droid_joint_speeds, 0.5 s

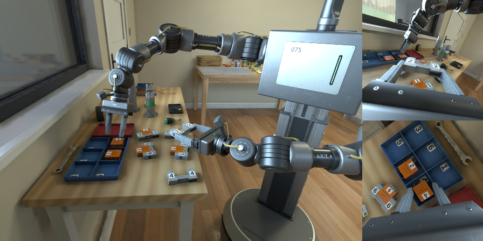R joints 102 50 -126 66 -44 19 -90, 666 -507 64, 37 16 -91, 41 -91 1, 50. L joints 53 -2 -63 67 -31 16 -138, 541 -247 114, 0 -100 -6, -100 0 0, 89. Torso joints 718. Camera 1023 125 445, -69 -58 -43, -65 76 3

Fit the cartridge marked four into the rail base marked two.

[-0.03, -0.01, -0.04, -0.23, -0.08, 0.41, -0.73, 0.55, 0.00, 0.00, 0.00, -0.01, 0.00, 0.01, 0.00, 0.28, 0.002]
